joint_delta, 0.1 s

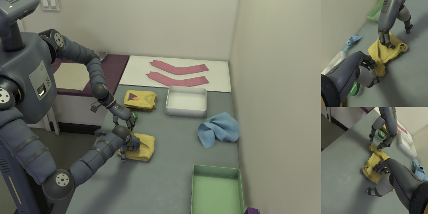R joints 50 29 -77 99 66 -56 -21, 435 4 27, -1 -7 -100, 10 99 -7, 60, tips 15 9 125, 21 84 126, 4 85 125, -13 85 122, -27 87 109. L joints 21 51 -62 131 6 -71 63, 391 150 40, 5 -2 -100, -98 19 -5, 30, tips 15 -25 124, 21 -69 125, 4 -69 125, -13 -70 122, -27 -72 109. Torso joints 739. Base. Camera 688 -962 1042, -8 79 -60, 99 11 1

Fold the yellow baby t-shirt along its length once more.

R500499499498500499500501t500500500i500500500m500500500r500500500l500500500 L490487497486480493510501t500500500i500500500m500499500r500500500l500500500 B500500500
